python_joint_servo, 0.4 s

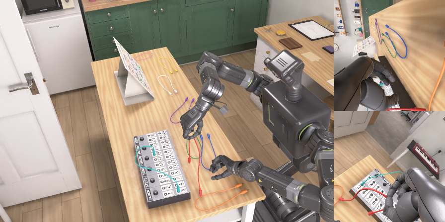R joints 131 13 -90 82 87 -83 61, 545 35 288, 0 0 -100, 99 17 0, 0, tips 17 40 107, 19 51 108, 7 45 63, -11 43 56, -22 42 51. L joints 118 59 -113 127 92 -21 -61, 471 91 94, 70 -26 -66, 34 94 0, 25, tips 15 -27 125, 24 -66 126, 6 -67 125, -10 -40 66, -21 -39 60. Torso joints 175. Base. Camera 887 928 1213, -20 -75 -63, -95 31 -6
right.servo_j([2.291, 0.222, -1.564, 1.431, 1.521, -1.446, 1.070])
right.gripper.move(0.000)
right.move_thumb(0.017, 0.040, 0.107)
right.move_index(0.019, 0.051, 0.108)
right.move_middle(0.007, 0.045, 0.063)
right.move_ring(-0.011, 0.043, 0.056)
right.move_little(-0.022, 0.042, 0.051)
left.servo_j([2.052, 1.034, -1.976, 2.214, 1.601, -0.358, -1.071])
left.gripper.move(0.025)
left.move_thumb(0.015, -0.027, 0.125)
left.move_index(0.024, -0.066, 0.126)
left.move_middle(0.006, -0.067, 0.125)
left.move_ring(-0.010, -0.040, 0.066)
left.move_little(-0.021, -0.039, 0.060)
torso.move(0.175)
base.move(0.000, 0.000, 0.000)

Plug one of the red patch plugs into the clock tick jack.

right.move_thumb(0.021, 0.061, 0.092)
right.move_index(0.024, 0.031, 0.092)
left.servo_j([2.066, 0.992, -1.987, 2.180, 1.565, -0.413, -1.052])
left.move_little(-0.021, -0.039, 0.059)
